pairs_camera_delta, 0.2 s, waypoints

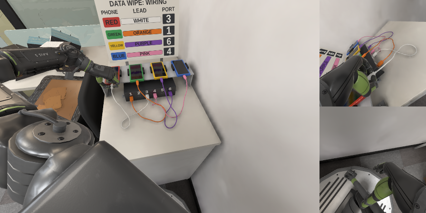R 190 802 663, -39 18 90, 71 68 17, 96, tips 15 -12 123, 21 106 124, 4 106 125, -13 107 122, -28 104 102. L -241 -95 667, 11 58 81, -99 13 5, 0, tips 19 -36 106, 18 -58 108, 7 -45 62, -10 -43 56, -22 -42 51. Base. Head 37 50. Camera 1434, 0 -64 -77

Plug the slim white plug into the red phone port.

R: position x=+0 y=+0 z=+0 rotation rx=+0.2 ry=+0.2 rz=+0.2 thumb thumb_x=+0 thumb_y=+0 thumb_z=+0 index index_x=+0 index_y=+0 index_z=+0 ring ring_x=+0 ring_y=+0 ring_z=+0 | L: position x=-1 y=-4 z=+3 rotation rx=+0.1 ry=+0.0 rz=+0.0 grip=+1 thumb thumb_x=+0 thumb_y=-16 thumb_z=-8 index index_x=+5 index_y=+20 index_z=-15 middle middle_x=+0 middle_y=+1 middle_z=+1 ring ring_x=+0 ring_y=+0 ring_z=+0 little little_x=+1 little_y=+1 little_z=+1 | base forward=+0 left=+0 turn_left=+0.0 | head pan=-0.5 tilt=-0.1
